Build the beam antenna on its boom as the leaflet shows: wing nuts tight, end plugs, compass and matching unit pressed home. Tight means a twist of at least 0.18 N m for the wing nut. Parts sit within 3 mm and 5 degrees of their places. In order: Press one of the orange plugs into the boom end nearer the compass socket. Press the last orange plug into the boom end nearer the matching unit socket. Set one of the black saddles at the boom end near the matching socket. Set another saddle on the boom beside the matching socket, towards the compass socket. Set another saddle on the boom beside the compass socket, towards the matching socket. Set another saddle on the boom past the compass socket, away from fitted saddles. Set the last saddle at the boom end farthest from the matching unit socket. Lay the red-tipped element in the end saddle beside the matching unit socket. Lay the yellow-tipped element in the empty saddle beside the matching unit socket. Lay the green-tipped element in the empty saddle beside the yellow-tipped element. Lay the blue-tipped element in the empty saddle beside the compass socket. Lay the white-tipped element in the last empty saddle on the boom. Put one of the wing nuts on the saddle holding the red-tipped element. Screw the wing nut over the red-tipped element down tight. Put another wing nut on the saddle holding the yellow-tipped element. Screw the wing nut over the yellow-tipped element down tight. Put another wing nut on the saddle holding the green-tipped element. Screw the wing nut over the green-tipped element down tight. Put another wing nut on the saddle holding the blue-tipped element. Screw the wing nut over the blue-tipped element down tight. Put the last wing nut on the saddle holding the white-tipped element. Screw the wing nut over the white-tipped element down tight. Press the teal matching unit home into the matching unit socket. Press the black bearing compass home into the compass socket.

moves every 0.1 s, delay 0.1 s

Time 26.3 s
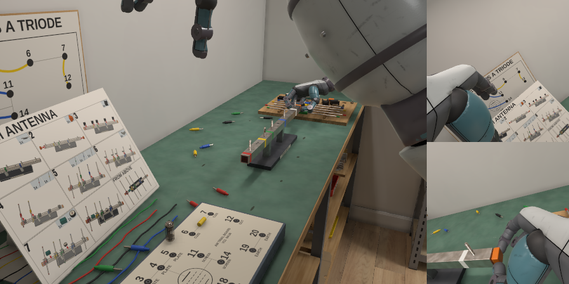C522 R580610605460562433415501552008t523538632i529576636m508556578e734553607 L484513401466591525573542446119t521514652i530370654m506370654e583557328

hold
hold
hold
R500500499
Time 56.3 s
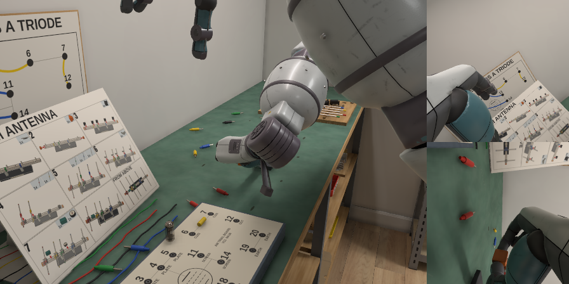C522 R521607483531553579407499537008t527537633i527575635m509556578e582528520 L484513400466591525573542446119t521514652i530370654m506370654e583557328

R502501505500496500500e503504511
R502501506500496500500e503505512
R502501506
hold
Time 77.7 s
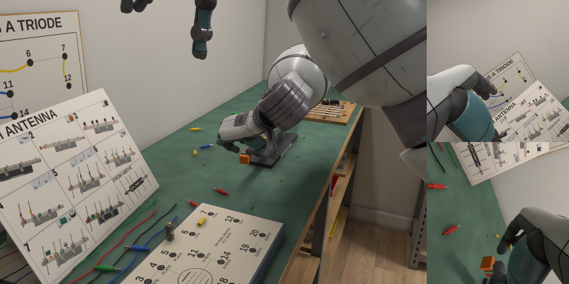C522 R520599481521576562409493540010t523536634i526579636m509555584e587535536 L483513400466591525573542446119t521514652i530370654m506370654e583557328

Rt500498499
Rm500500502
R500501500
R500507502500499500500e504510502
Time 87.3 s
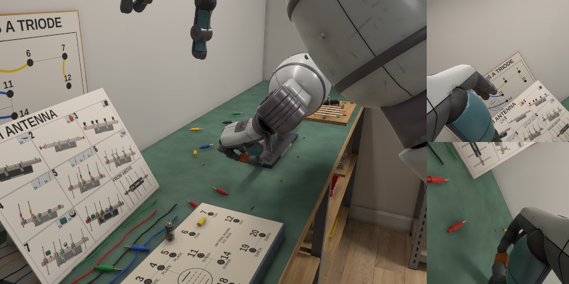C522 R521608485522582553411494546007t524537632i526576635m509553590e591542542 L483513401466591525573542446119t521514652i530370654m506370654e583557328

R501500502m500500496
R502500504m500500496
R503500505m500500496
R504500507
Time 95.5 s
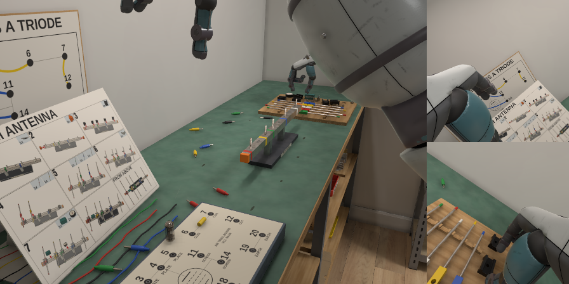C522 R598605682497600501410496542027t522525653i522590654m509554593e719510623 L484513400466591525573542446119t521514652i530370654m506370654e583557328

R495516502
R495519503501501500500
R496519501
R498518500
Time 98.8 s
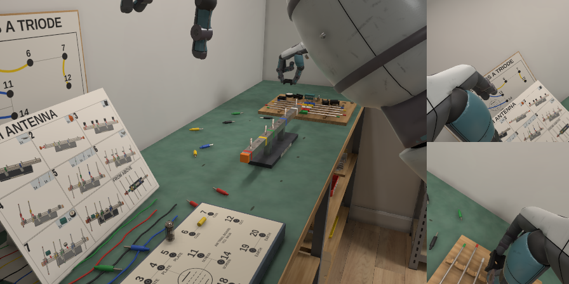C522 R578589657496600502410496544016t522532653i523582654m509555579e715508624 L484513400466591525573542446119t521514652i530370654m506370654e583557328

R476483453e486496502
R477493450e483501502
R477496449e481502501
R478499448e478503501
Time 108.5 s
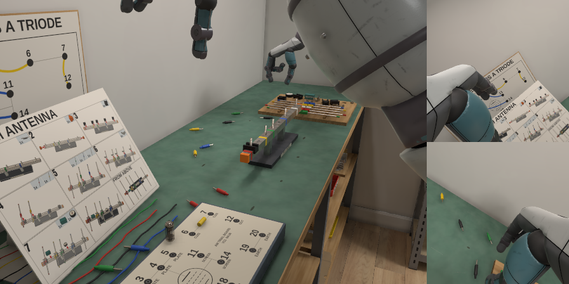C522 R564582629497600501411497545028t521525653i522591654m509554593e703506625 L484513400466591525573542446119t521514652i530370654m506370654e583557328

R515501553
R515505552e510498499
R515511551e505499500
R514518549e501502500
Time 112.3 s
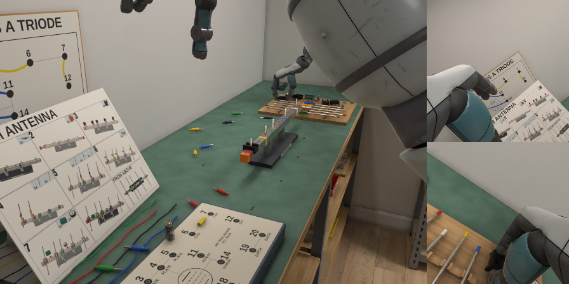C522 R580617691497600502410496544018t521531653i523585655m509554593e695520624 L484513400466591525573542446119t521514652i530370654m506370654e583557328

R500498500t502520494i503480494m500500496
R500494500t502521494i503480494m500500496
R500487499t502520495m500500496e503491502
R499479496m500500496
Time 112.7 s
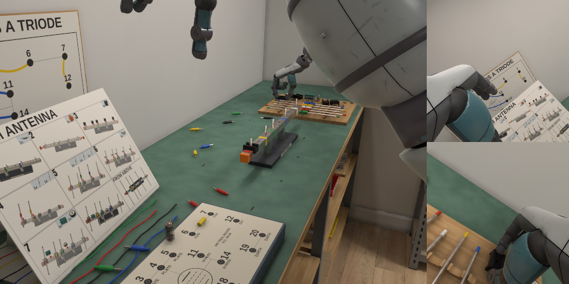C522 R580616691497600502410496544015t521533653i524584654m509554588e695520624 L483513400466591525573542446119t521514652i530370654m506370654e583557328

R497473489m500500496
R495471478
R493470467m500500496
R491469460
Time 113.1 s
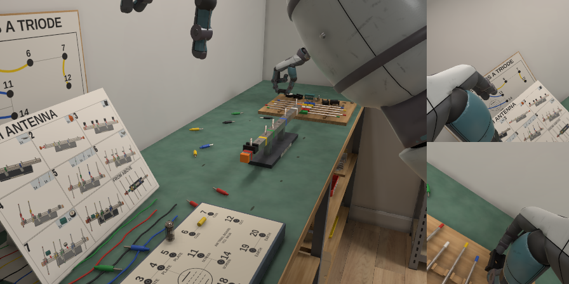C522 R579607686497600502410496544015t521533653i524583654m509554583e700514624 L483513400466591525573542446119t521514652i530370654m506370654e583557328

R489469455e515485500
R489470454m500501498e512486500
R489470454e509488500
R489472454
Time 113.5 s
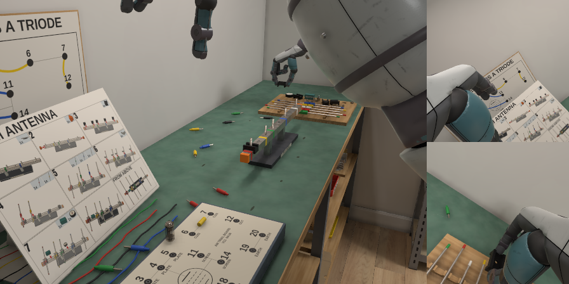C522 R574593668496600503410496544016t521533653i524583654m509554580e706508625 L484513400466591525573542446119t521514652i530370654m506370654e583557328

R488475452
R488483450
R487490448
R486496447e491498501
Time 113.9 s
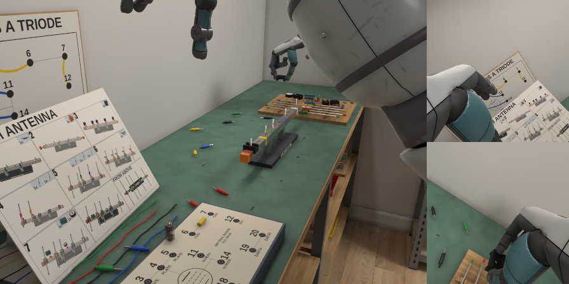C522 R570584648497600502410496544016t521533653i524583654m509555579e708506625 L484513400466591525573542446119t521514652i530370654m506370654e583557328

R486499446e488498501
R487500445e485500501
R487500445e483502501
R487501445499500500500t503521495m500501500e481502501
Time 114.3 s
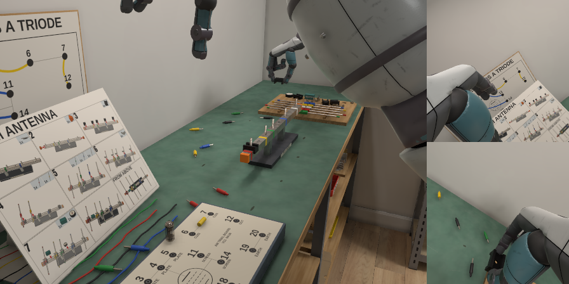C522 R564582626497600502410496544016t521533653i524583654m509555579e704506625 L483513400466591525573542446119t521514652i530370654m506370654e583557328

R486500446
R487499446
R487501445
R487501445e469503498
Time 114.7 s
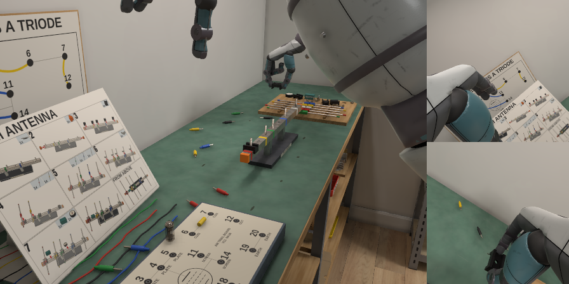C522 R558582600496600501410496544016t522533653i524583654m509556579e692508625 L484513400466591525573542446119t521514652i530370654m506370654e583557328

R486500445e465502497
R486499445e463503495
R487501445e461505494
R487499446e459504492
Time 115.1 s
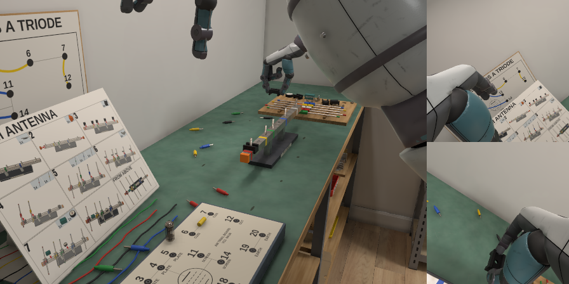C522 R554583580497600501410497544016t522533653i524583654m509556579e681509624 L484513400466591525573542446119t521514652i530370654m506370654e583557328

R488502446e458507490
R486502446e455507487
R486504445e453507484
R487506445e453509482
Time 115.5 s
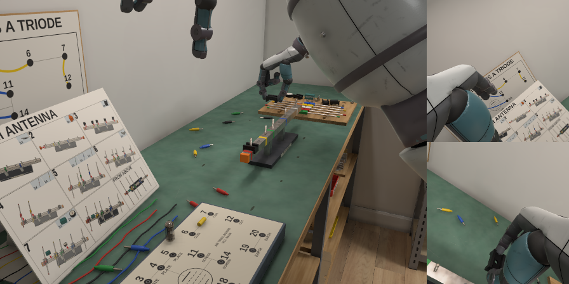C522 R548583558496600501410496544016t522533653i524583654m509556579e663511620 L484512400466591525573542446119t521514652i530370654m506370654e583556328

R487505445e453509480
R487506446e453510477
R488507450e456511476
R490508456e463510477
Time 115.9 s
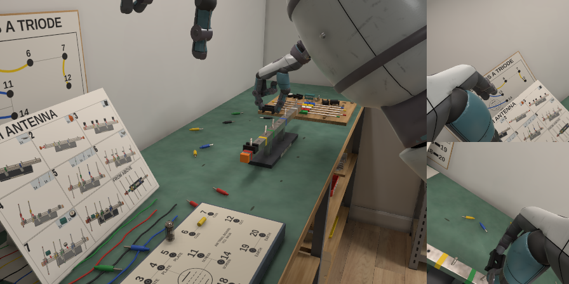C522 R543585535497600501410497544016t522533653i524583654m509556579e644515611 L483513400466591525573542446119t521514652i530370654m506370654e583557328

R494511468t504521494i502481495e474510482
R496509483e486507489
R498506494
R500503499
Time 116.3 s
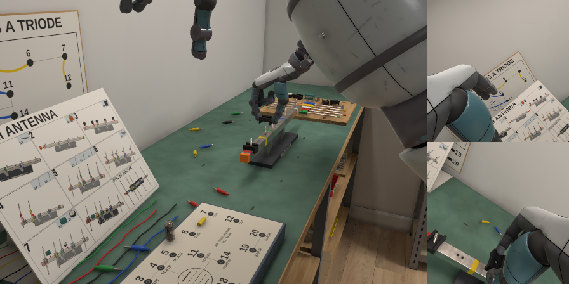C522 R539589521497600501410497544016t523533653i523584654m509556579e632519604 L483513400466591525573542446119t521514652i530370654m506370654e583557328

hold
hold
Rt501520494i503480494
R500501500500499500500
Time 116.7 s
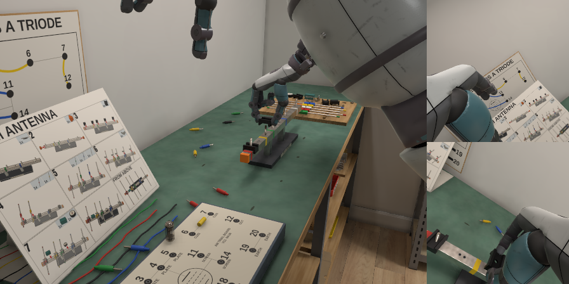C522 R539590521497600501410497544016t524534653i523584655m509556579e632519604 L484513400466591525573542446119t521514652i530370654m506370654e583557328

R500502501500497500500
R501503502501497500500
R501504501
R500506499500499500500
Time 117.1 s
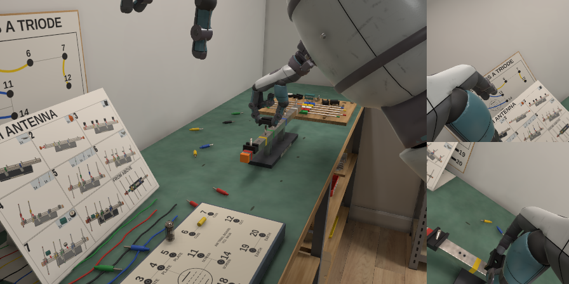C522 R540590521497600502409496541016t523533653i523584654m509556579e632519604 L484513400466591525573542446119t521514652i530370654m506370654e583557328

R499506499
R500506500
R500505500
R500506500
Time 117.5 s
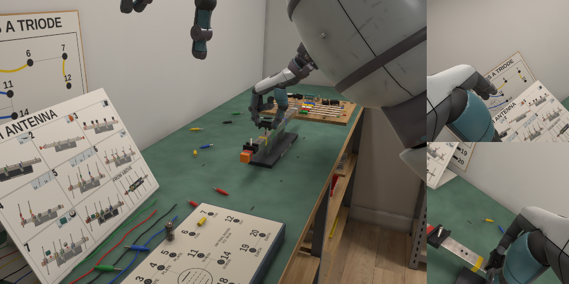C522 R540593521497600502409497541016t523533653i523583654m509556579e633521604 L483513400466591525573542446119t521514652i530370654m506370654e583557328

R500506500t500520495
R500506501
R500506501
R500506500
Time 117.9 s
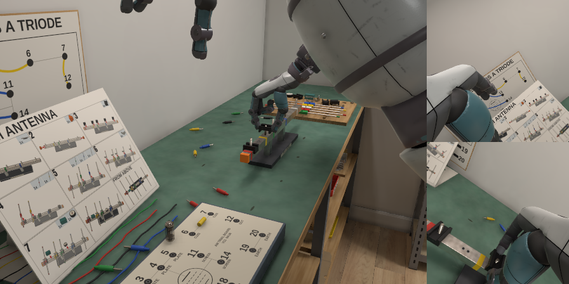C522 R540595521497600502409497541016t522533653i523583654m509556579e633522604 L483513400466591525573542446119t521514652i530370654m506370654e583557328

R500506500e498500499
R500505500
R500505500
R500506500
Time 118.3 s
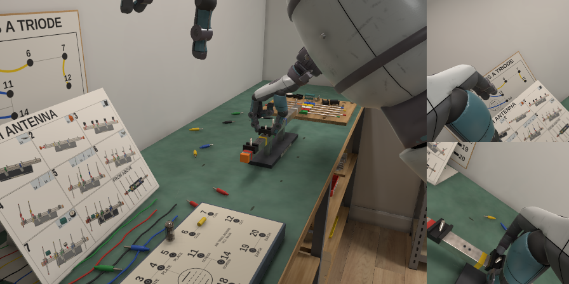C522 R540598521497600502409497541016t522533653i523583654m509556579e632523604 L483513400466591525573542446119t521514652i530370654m506370654e583557328

R500506500
R500505500
hold
R500501500
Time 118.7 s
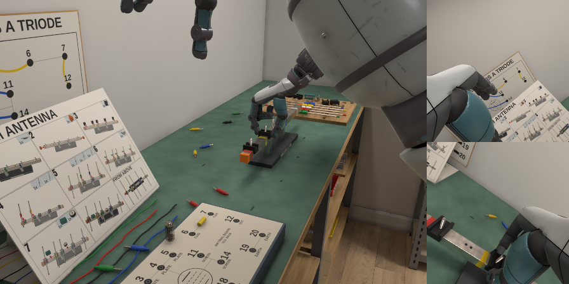C522 R539600521497600502409497541016t522533653i523583654m509556579e633524603 L484513400466591525573542446119t521514652i530370654m506370654e583557328

hold
hold
Rt501510498i502490498
Rt500499500i500499500
Ri500501500
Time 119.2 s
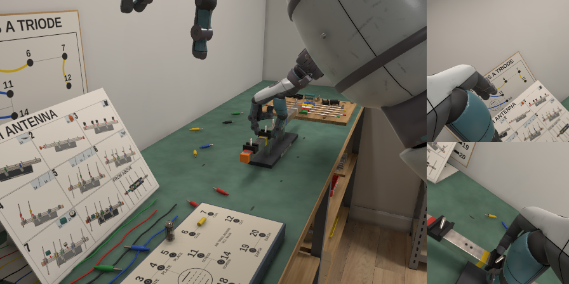C522 R539600521497600502409497541017t522533653i523583654m509556579e633524603 L484513400466591525573542446119t521514652i530370654m506370654e583557328

hold
Rt500499500i500501500
hold
Rt500495500i499504500m500500501
Rt500494500i499507500m500499506
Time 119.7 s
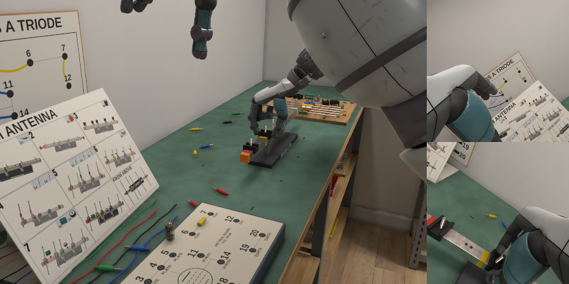C522 R540600521497600502409497541020t522530653i523586655m509556579e633525603 L484513400466591525573542446119t521514652i530370654m506370654e583557328

Ri499506500m500498509
Ri500502500m500498509
Rt499500500i500499500m500500507
Rm500500505
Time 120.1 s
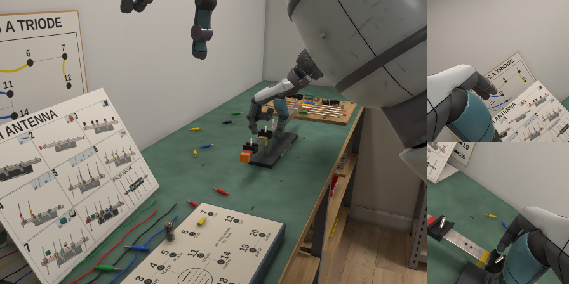C522 R539600521497600502409497541028t522525653i522592655m509554587e633525603 L483513400466591525573542446119t521514652i530370654m506370654e583557328

R500498500
R501493500
R501486501
R502479502500501500500e501487503
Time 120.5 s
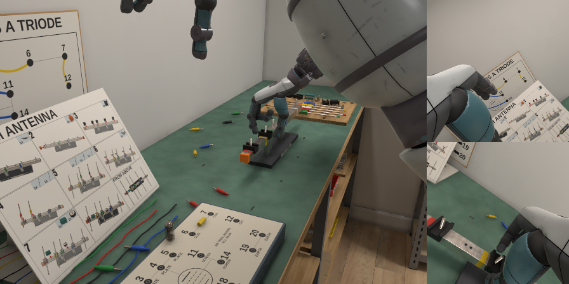C522 R540599521497600502409496541027t521525653i522591655m509554592e633524603 L483513400466591525573542446119t521514652i530370654m506370654e583557328

R506476510500503499500e506485507
R512478521500505500500e516486513
R520484532500507500500m500500501e527490518
R525488542500510500500e535491521
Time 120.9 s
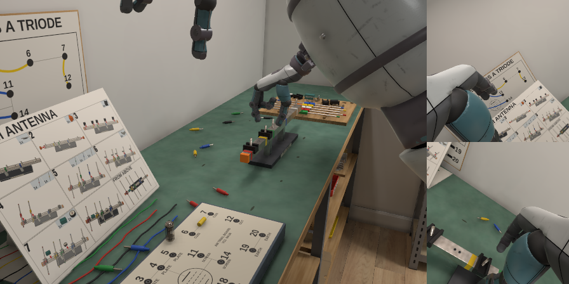C522 R542590525497600502410497544027t521525653i522591655m509554592e636519607 L483513400466591525573542446119t521514652i530370654m506370654e583557328

R527489547500511499500e539491521
R527491547500511499500e541491520
R527491547500511499500e542491518
R527492547500511500500e544492516
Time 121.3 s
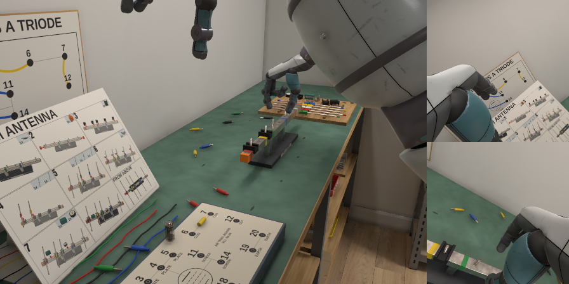C522 R553585544497600502418497557027t521525653i522591655m509554593e652515615 L484513401466591525573542446119t521514652i530370654m506370654e583557328

R528495547500511500500e543494513
R528496547501511499500e543494512
R528499548501512499500e542496510
R527500548500512500500e543495508
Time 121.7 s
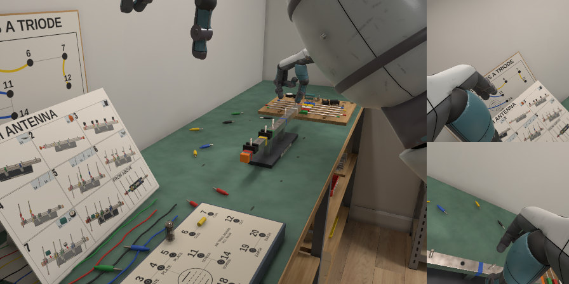C522 R564583563498600502428497569027t521525653i522591655m509554593e671512622 L484513400466591525573542446119t521514652i530370654m506370654e583557328

R528501547500511500500e544495507
R528500548500511499500e543494505
R528500548500511499500e541495503
R527499548501511500500e540495501
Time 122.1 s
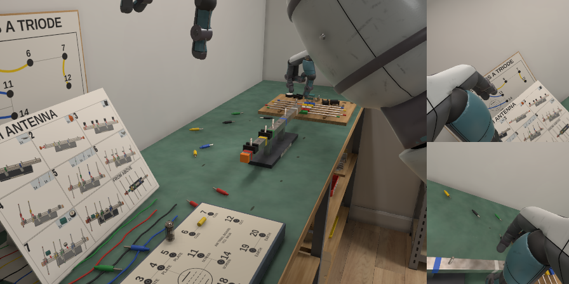C522 R576583583498600502440497580027t521525653i522591655m509554593e689510625 L483513400466591525573542446119t521514652i530370654m506370654e583557328

R528501547501511500500e539496500
R527500547500511500500e538494499
R528501548500511500500
R528499548501511500500
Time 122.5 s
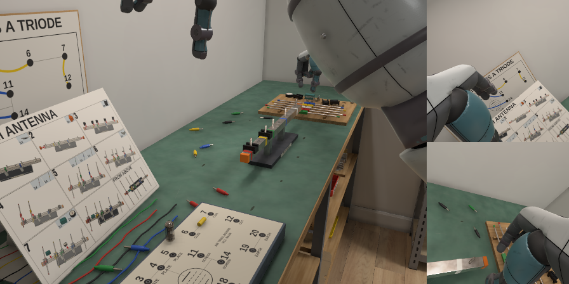C522 R587583603499600502453497588027t521525653i522591655m509554593e706508625 L484513400466591525573542446119t521514652i530370654m506370654e583557328

R528500548501512500500
R528500548500512500500
R527500547500511500500
R527501547500511499500
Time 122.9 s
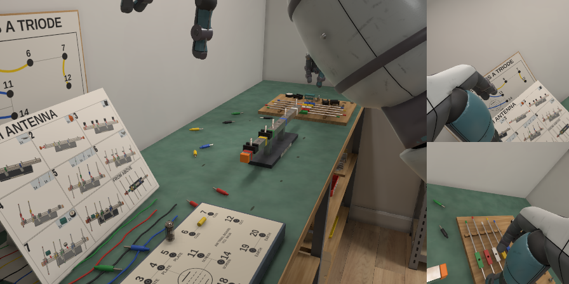C522 R599583623499600503469497595027t521525653i522591655m509554593e720507623 L484513400466591525573542446119t521514652i530370654m506370654e583557328

R527506546501511499500
R526512545501511500500
R525519543501511500500
R525524542500511500500
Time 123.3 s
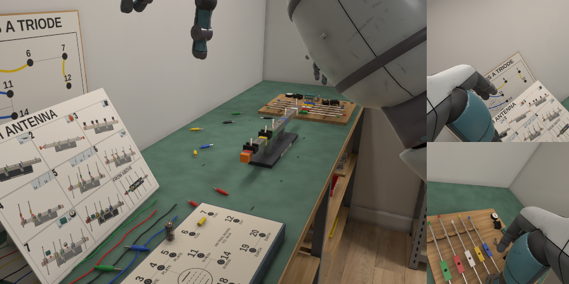C522 R610585643500600503484497599027t521525653i522591655m509554593e729506621 L484513400466591525573542446119t521514652i530370654m506370654e583557328

R524527542500511500500e505499499
R524528542501511500500
R523526541501511500500
R523526538501511500500
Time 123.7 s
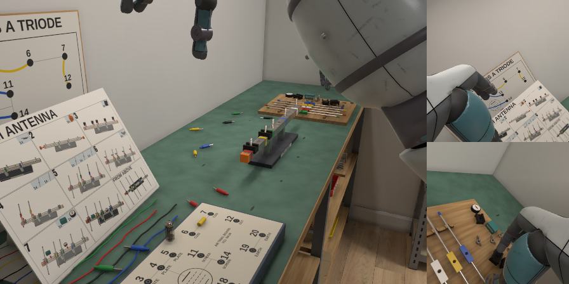C522 R620596660500600503500497600027t521525653i522591655m509554593e731507620 L484513400466591525573542446119t521514652i530370654m506370654e583557328

R519522533501509501500
R514516524501507500500
R508508513
R503503504
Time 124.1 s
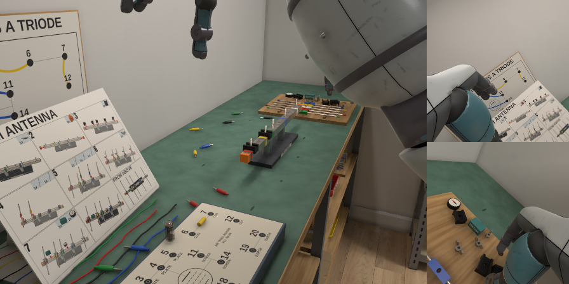C522 R629605674500600503513497599027t521525653i522591655m509554593e731508620 L484513401466591525573542446119t521514652i530370654m506370654e583557328

hold
R500500500
hold
R498502501
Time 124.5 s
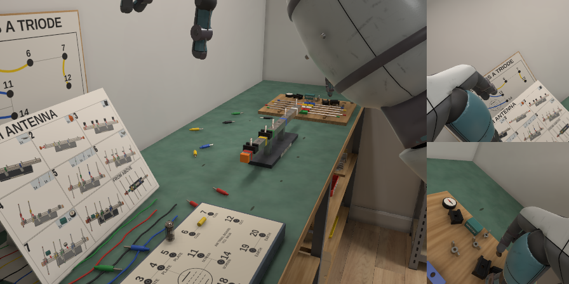C522 R629606675501600503514497599027t521525653i522591655m509554593e731508620 L483513400466591525573542446119t521514652i530370654m506370654e583557328

R496506501
R495512501500501500500
R494517501
R495520501
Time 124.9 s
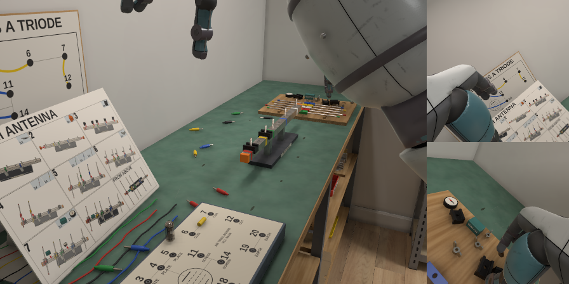C522 R628608676501600503514497599027t521525653i522591655m509554593e729509621 L484513400466591525573542446119t521514652i530370654m506370654e583557328

R497519501
R499515500
R500510500
R500506500
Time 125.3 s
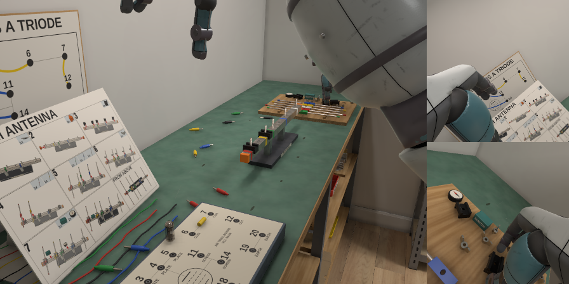C522 R627616676501600503515497599027t521525653i522591655m509554593e725512622 L483513401466591525573542446119t521514652i530370654m506370654e583557328

hold
hold
hold
Rt500504500i500497500
Rt500505500i500495500
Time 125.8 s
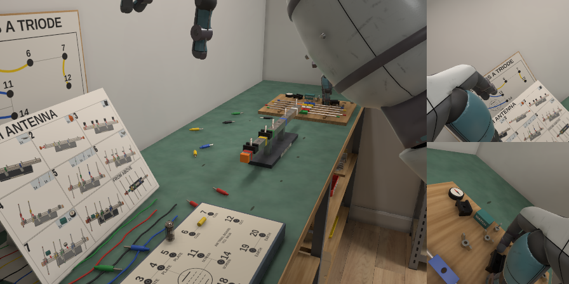C522 R627617676501600503515497599026t521526653i522591655m509554593e724512622 L483513400466591525573542446119t521514652i530370654m506370654e583557328

hold
Rt500505500i500495500
Rt500504500i500495500
Rt500504500i500495500
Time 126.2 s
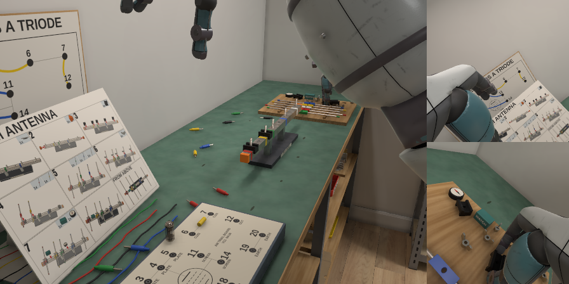C522 R627617676501600503515497599019t521531653i522586655m509554593e724512622 L483513400466591525573542446119t521514652i530370654m506370654e583557328

Rt501504499i501496499
Rt501512497i502489497m500500497
Rt502519495i503482495m500499496
Rt502521494i503480494
R500498500t502521494i503479494m500500496
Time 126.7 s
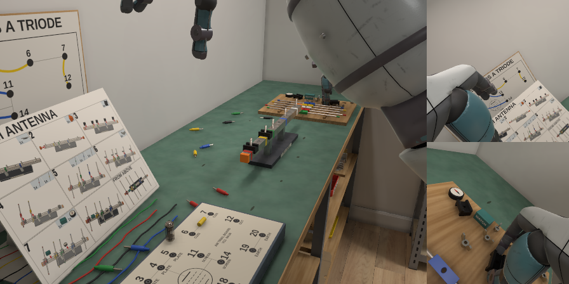C522 R627617676501600503515497599016t521533653i523583655m509554591e724512622 L483513400466591525573542446119t521514652i530370654m506370654e583557328

R500494500m500500496
R500487499m500500496
R499480497500499500500m500500496
R495474491500497500500e507489499
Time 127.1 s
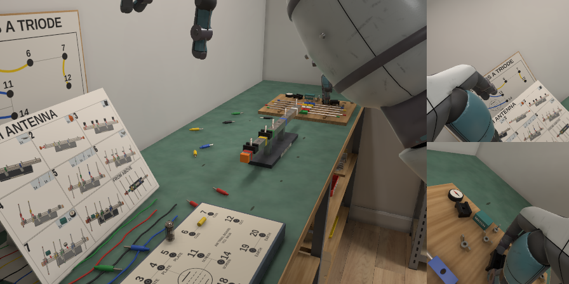C522 R627615676501600503515497599015t521533653i523583654m509553586e725512622 L483513400466591525573542446119t521514652i530370654m506370654e583557328

R489472481500494500500m500500496e507490499
R483470472500492500500
R480471464499490500500m500501497
R477469461499488500500
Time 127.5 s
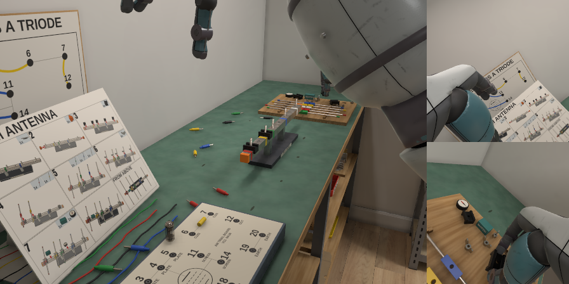C522 R623604669500600504507496600015t521533653i523583654m509553581e728508621 L484513400466591525573542446119t521514652i530370654m506370654e583557328

R477470459500488499500
R477471459500488500500m500502499
R476471459499488500500
R476475459499488500500
